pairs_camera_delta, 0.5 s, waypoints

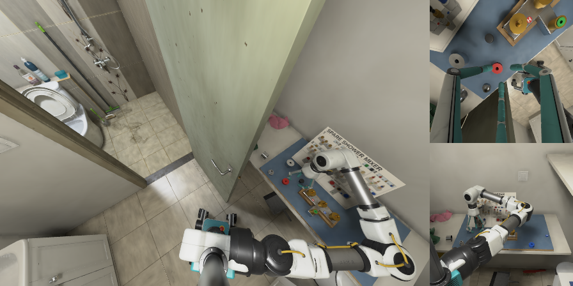R 483 220 852, 1 52 86, -66 65 -38, 48, tips 0 -30 199, 26 15 199, -26 15 199. Base. Camera 1832, -1 -51 -86

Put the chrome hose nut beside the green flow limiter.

position x=-95 y=-45 z=+87 rotation rx=+0.3 ry=-21.1 rz=-35.1 grip=+1 thumb thumb_x=+0 thumb_y=-1 thumb_z=+0 index index_x=+0 index_y=+0 index_z=+0 middle middle_x=+0 middle_y=+0 middle_z=+0 | base forward=+0 left=+0 turn_left=+0.0
